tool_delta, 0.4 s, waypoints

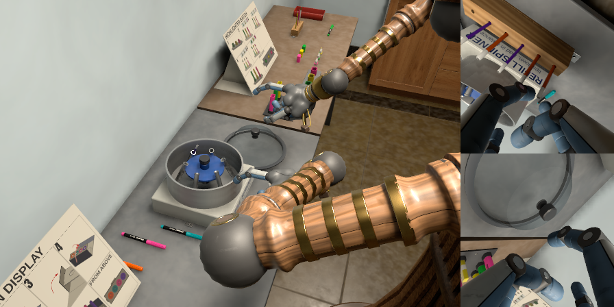R 170 875 1247, -60 70 37, -60 -71 37, 47, tips 0 31 134, 34 0 179, 0 97 179, -34 0 179. L 104 882 807, -47 82 33, 67 58 -47, 47, tips 0 -31 133, 17 0 179, 0 -97 179, -17 0 179. Base. Camera 1829, 1 65 76, 100 -2 0

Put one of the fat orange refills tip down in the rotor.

R501500500500500500501t500500500i500500500m500500500r500500500 L500508511500500500501t500500500i500500500m500500500r500500500 B500500500
